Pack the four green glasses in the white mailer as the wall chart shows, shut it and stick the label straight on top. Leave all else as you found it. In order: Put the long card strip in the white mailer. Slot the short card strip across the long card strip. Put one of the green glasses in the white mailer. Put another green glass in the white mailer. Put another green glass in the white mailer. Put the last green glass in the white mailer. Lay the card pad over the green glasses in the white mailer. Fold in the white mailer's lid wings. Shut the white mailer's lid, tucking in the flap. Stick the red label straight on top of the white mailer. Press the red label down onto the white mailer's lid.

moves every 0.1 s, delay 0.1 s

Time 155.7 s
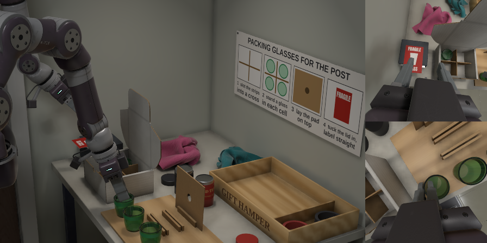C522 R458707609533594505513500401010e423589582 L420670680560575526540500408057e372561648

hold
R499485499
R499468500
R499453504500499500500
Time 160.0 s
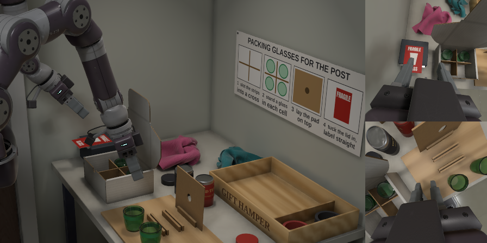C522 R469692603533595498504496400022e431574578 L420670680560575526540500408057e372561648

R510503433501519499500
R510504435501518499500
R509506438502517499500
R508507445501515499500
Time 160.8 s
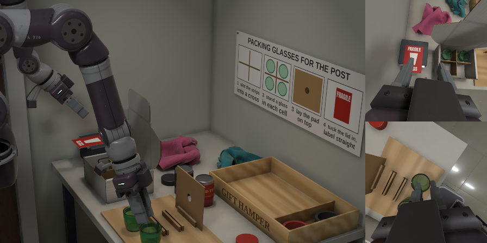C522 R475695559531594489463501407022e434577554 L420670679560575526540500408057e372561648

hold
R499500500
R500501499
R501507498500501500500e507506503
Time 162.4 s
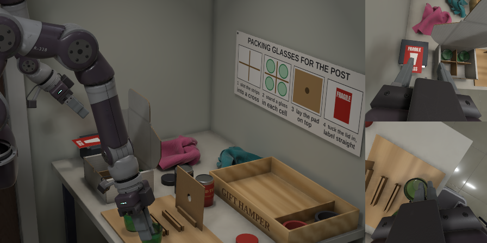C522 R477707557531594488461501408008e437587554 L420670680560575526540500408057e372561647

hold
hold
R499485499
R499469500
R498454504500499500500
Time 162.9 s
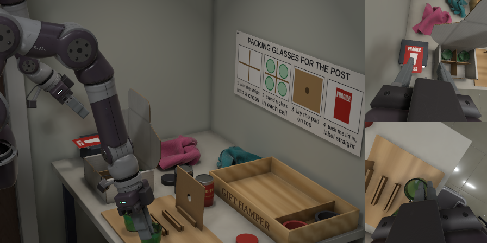C522 R477702557531594488461501408008e436581553 L420670680560575526540500408057e372561647

R494447511500496500500
R484462533501490501500
R475483554501485501500
R470495565502482501500
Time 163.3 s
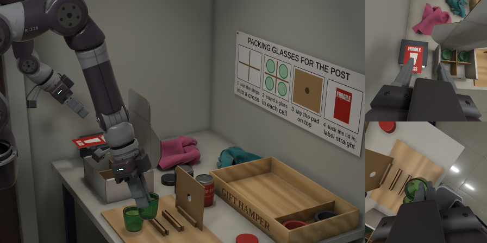C522 R472685568532594492471502404008e429567559 L420670679560575526540500408057e372561647

R469498567503481501500
R469499567503481501500e485500536 Le500500499
R470499566503482501500
R471500566503482501500
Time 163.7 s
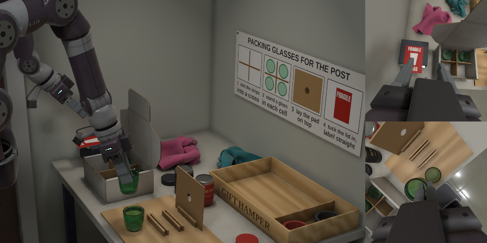C522 R459684598532595503498504400008e422567575 L420670680560575526540500408057e372561647

R473501565503482501500
R475501564503482501500
R477502562503483501500
R478503561503483501500
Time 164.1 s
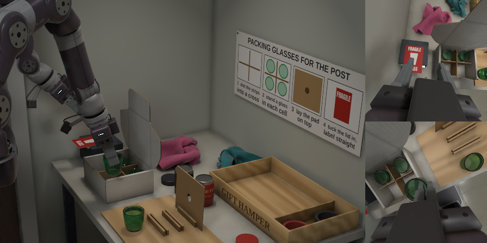C522 R448686626529595513524506403008e417571590 L420670680560575526540500408057e372561647

R480503557503484501500
R484502546503488501500
R489500531502491500500
R494499516502495500500
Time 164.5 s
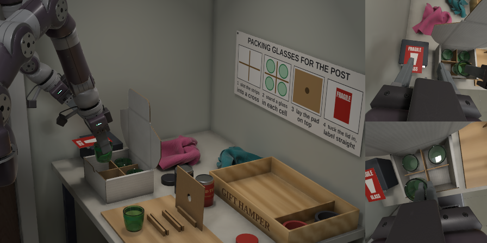C522 R441687647524595520541509409008e414576597 L420670680560575526540500408057e371561647

hold
hold
hold
R500510499500500501500
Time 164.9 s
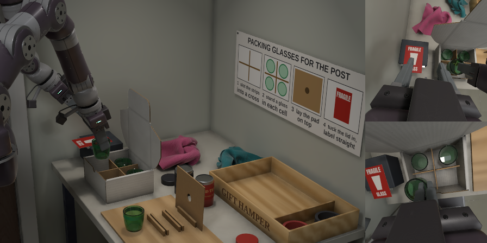C522 R440687651523595522545510411008e413577598 L420670680560575526540500408057e371561647

R500522499500500502500
R500528499
R500530498
R499528498500500500500
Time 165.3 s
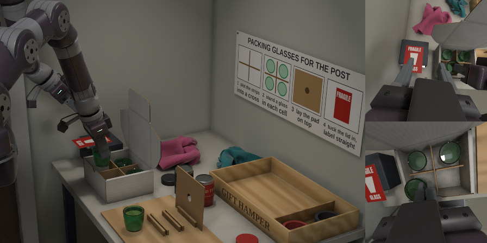C522 R440698651521595522545510411008e415587602 L420670680560575526540500408057e372561647

R499524498
R499517499
R500510499501500500510
R500503499501500500507
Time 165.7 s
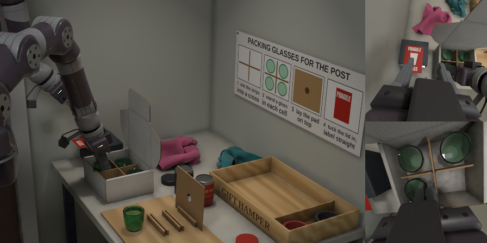C522 R440708651521595522545510411008e415594603 L420670680560575526540500408057e371561647

hold
hold
hold
hold
R500488499
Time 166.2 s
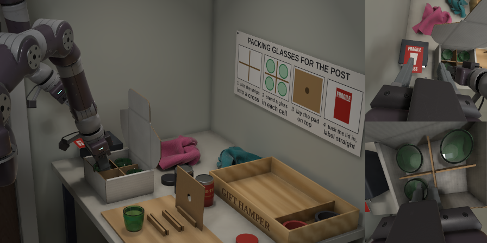C522 R440708651521595522545510411015e415594603 L420670680560575526540500408057e372561647

R500476498
R501464495500501500500
R504460488499503500507
R514471467498508499500
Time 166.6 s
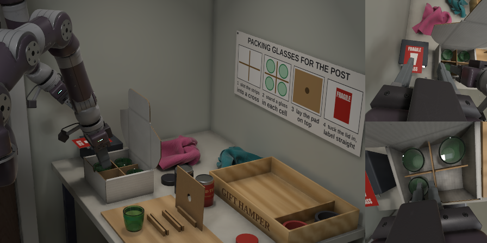C522 R440696650522595522544511411016e415582600 L420670680560575526540500408057e371561647

R524488445497513498500
R528498436497515498500
R529501434497516498500e517492474
R529502433497516498500
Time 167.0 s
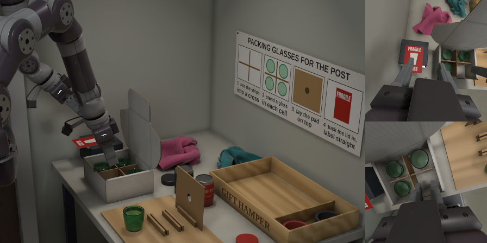C522 R451691627527595514527507404022e421575588 L420670680560575526540500408057e371561647

R528503435497516498500
R526504438496516498500
R523505444496514498500
R518505457497511499500
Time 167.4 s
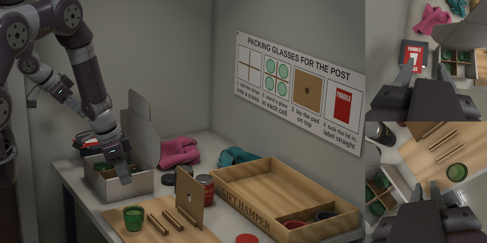C522 R461693603531595505506503400022e426575578 L420670680560575526540500408057e371561647

R512504470498507499500
R506503484499504499500
hold
hold
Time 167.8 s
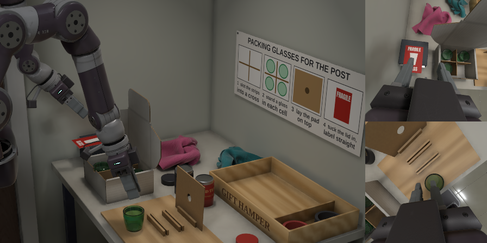C522 R467695590533595499495501400022e429576571 L420670680560575526540500408057e371561647

R499499499
R499500499
R500508500
R502517501
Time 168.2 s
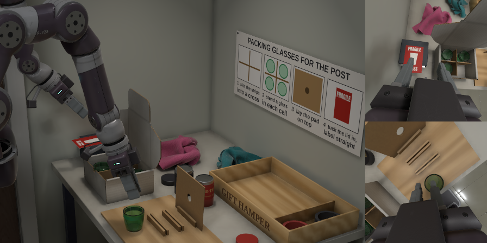C522 R467695590533594499495500400022e429576571 L420670680560575526540500408057e371561647

R502519502
R500519501
R499517500
R500513499
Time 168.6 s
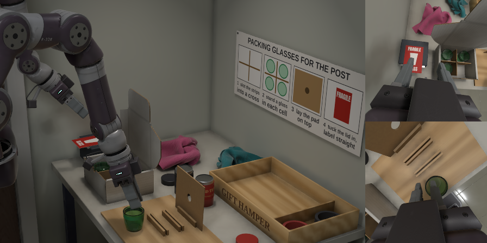C522 R468704591533594498495500400022e431586573 L420670680560575526540500408057e371561647

R500507499e502506501
Re501501501
hold
R499499499500500500478
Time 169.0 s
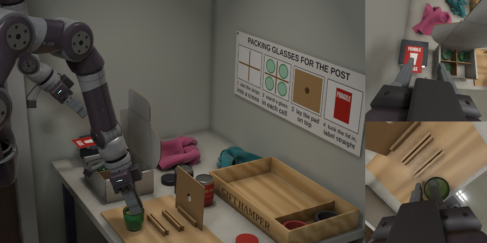C522 R468707591533594498495500400022e431588573 L420670680560575526540500408057e371561647

hold
hold
hold
hold
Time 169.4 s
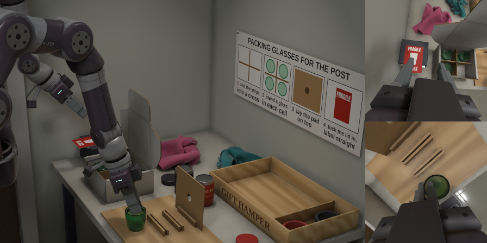C522 R468707591533594498495500400008e431588573 L420670680560575526540500408057e371561647

hold
R500485499
R499468500
R496453504500498500500
R492447512499495499500
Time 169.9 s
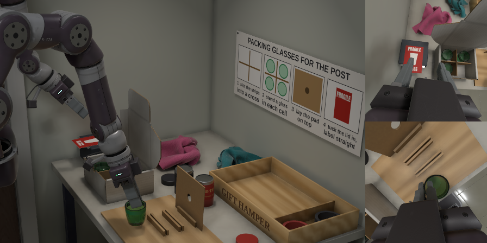C522 R467698591533594499495500400008e429576572 L420670680560575526540500408057e371561647

R481462532497489500500
R470483553496484500500
R467496563496481500500
R468500565497480500500
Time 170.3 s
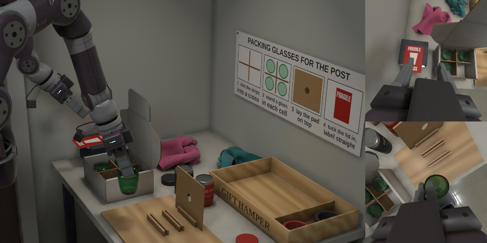C522 R458685608534594500513496401008e421569583 L420670679560575526540500408057e372561647

R471503562497480500500
R475504557498482500500
R481504545499486500500
R488503531499490501500
